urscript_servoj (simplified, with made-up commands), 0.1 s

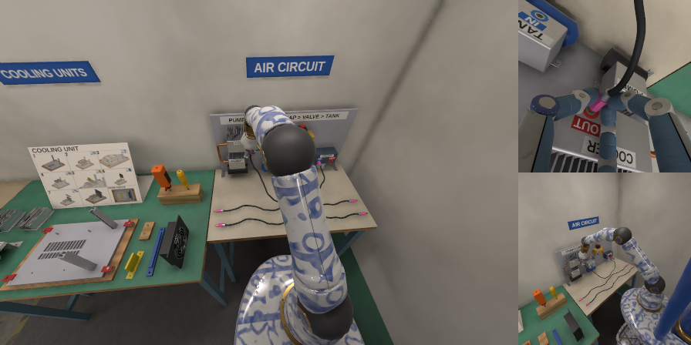R joints -22 32 -15 82 12 45 -91, 659 129 211, 37 8 -92, -9 99 5, 8, tips 0 -17 146, 7 7 143, -4 8 143. Torso joints 560. Base. Camera 19 143 736, 69 -6 -72, -9 -100 0
servoj([-0.3923, 0.5592, -0.2682, 1.4360, 0.2166, 0.7775, -1.5813])
rq_move(241)
set_thumb([0.000, -0.017, 0.146])
set_index([0.007, 0.007, 0.143])
set_middle([-0.004, 0.008, 0.143])
set_torso([0.560])
set_base([0.000, 0.000, 0.0000])

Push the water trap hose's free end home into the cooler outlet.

servoj([-0.3855, 0.5651, -0.2638, 1.4312, 0.2216, 0.7497, -1.5873])
rq_move(231)
set_thumb([0.000, 0.010, 0.130])
set_index([-0.015, -0.008, 0.124])
set_middle([0.017, -0.010, 0.123])
set_base([0.000, 0.000, -0.0001])
